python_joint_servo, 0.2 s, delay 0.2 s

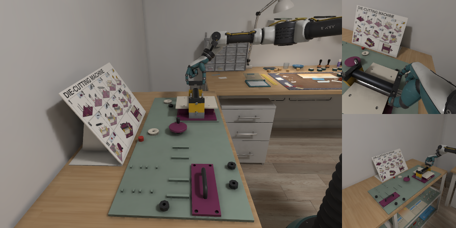R joints 7 79 53 108 -53 -8, 388 -729 138, 22 36 -90, 86 -51 1, 43, tips 17 7 124, 15 85 125, 7 45 63, -10 43 56, -22 42 51. Torso joints 347. Base. Camera 929 137 455, -37 -82 -44, -90 43 -4
arm.servo_j([0.128, 1.386, 0.922, 1.885, -0.930, -0.138])
arm.gripper.move(0.043)
arm.move_thumb(0.017, 0.007, 0.124)
arm.move_index(0.015, 0.085, 0.125)
arm.move_middle(0.007, 0.045, 0.063)
arm.move_ring(-0.010, 0.043, 0.056)
arm.move_little(-0.022, 0.042, 0.051)
torso.move(0.347)
base.move(0.000, 0.000, 0.000)

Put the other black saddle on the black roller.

arm.servo_j([0.196, 1.313, 0.874, 1.810, -0.947, -0.173])
arm.gripper.move(0.028)
arm.move_thumb(0.017, 0.038, 0.120)
arm.move_index(0.018, 0.055, 0.121)
arm.move_middle(0.007, 0.044, 0.063)
arm.move_ring(-0.010, 0.043, 0.055)
arm.move_little(-0.021, 0.042, 0.051)
